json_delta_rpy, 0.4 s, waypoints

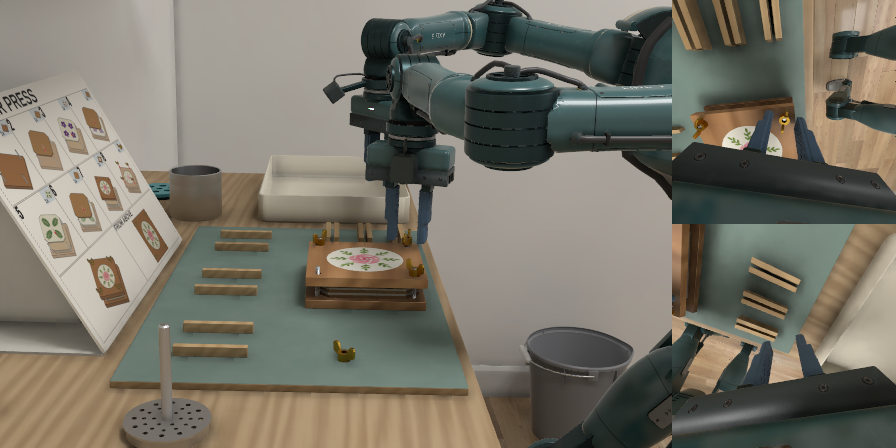R 456 -238 109, 0 0 -100, 59 -81 0, 34. L 428 -55 71, 0 1 -100, -94 33 0, 31. Base. Camera 530 1041 392, 0 -96 -27, -100 0 2

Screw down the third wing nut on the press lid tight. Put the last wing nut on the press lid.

{"right": {"position": {"x": -7.9, "y": 42.9, "z": 6.1}, "rotation": {"roll": 0.0, "pitch": 0.0, "yaw": 7.8}, "grip": 0.26}, "left": {"position": {"x": 17.5, "y": 57.2, "z": 24.6}, "rotation": {"roll": -0.1, "pitch": 0.4, "yaw": 12.1}, "grip": 0.23}, "base": {"forward": -0.1, "left": 0.0, "turn_left": 0.0}}
